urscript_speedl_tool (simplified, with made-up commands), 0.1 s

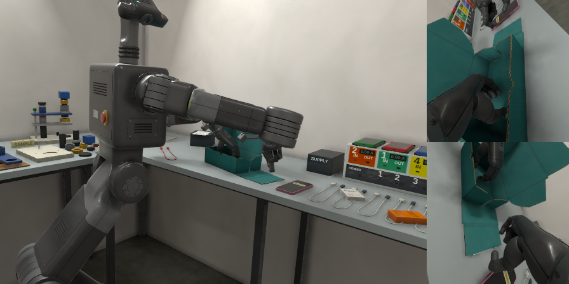R 241 348 1255, 24 97 4, 5 -5 100, 26, tips 16 18 109, 16 75 109, 6 44 74, -10 41 65, -21 39 59. L 78 375 1474, -4 99 17, -94 -9 33, 31, tips 15 -23 125, 21 -68 125, 3 -70 125, -13 -70 122, -27 -72 109. Base. Camera 395, 1 19 98, 100 -5 0

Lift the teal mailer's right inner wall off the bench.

right: speedl(in_tool([0.008, -0.008, 0.049, -0.01, -0.04, 0.17]), a=5)
right: rq_move(204)
right: set_thumb([-0.009, -0.148, 0.017])
right: set_index([-0.024, 0.158, 0.033])
right: set_middle([0.000, -0.004, 0.029])
right: set_ring([0.000, 0.000, 0.036])
right: set_little([-0.009, 0.000, 0.026])
left: speedl(in_tool([0.000, 0.000, 0.000, 0.00, 0.00, 0.00]), a=5)
left: rq_move(141)
left: set_thumb([0.000, 0.000, 0.000])
left: set_index([0.000, 0.000, 0.000])
left: set_middle([0.000, 0.000, 0.000])
left: set_ring([0.000, 0.000, 0.000])
left: set_little([0.000, 0.000, 0.000])
set_base([0.000, 0.000, 0.00])
